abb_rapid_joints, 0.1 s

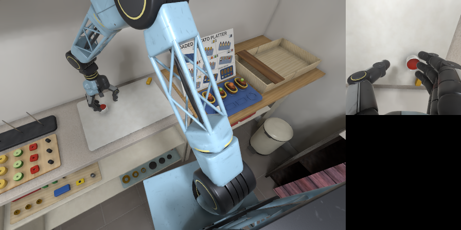R joints -13 35 21 99 -17 49 -56, 655 324 95, 0 -1 -100, -13 99 -1, 70, tips 0 -48 175, 30 45 178, 0 46 178, -30 46 178. Torso joints 480. Camera 8 179 761, 54 -20 -82, -35 -94 0
MoveAbsJ [-12.9,35.2,21.5,99.2,-16.7,49.2,-55.5], vmax, fine, tool0;
g_MoveTo 70.1;
Set_thumb [0.0,-47.6,175.5];
Set_index [30.3,45.4,178.1];
Set_middle [0.0,45.8,178.1];
Set_ring [-30.3,45.7,178.2];
Set_torso [480.3];

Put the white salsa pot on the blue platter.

MoveAbsJ [-15.4,38.0,21.2,95.4,-17.4,49.8,-53.9], vmax, fine, tool0;
g_MoveTo 70.5;
Set_thumb [0.0,-48.1,175.5];
Set_index [30.3,45.8,178.1];
Set_middle [0.0,46.1,178.1];
Set_ring [-30.3,46.0,178.2];
